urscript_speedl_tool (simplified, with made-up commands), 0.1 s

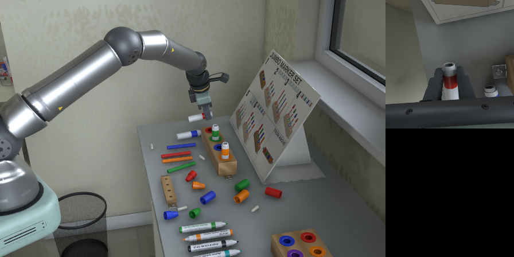R 35 710 1498, 18 94 28, 11 26 -96, 21. Base. Camera 763, -1 46 89, 100 2 0

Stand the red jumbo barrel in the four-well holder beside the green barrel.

speedl(in_tool([0.026, 0.058, -0.113, 0.48, 0.90, -0.54]), a=5)
rq_move(254)
set_base([0.000, 0.000, 0.00])
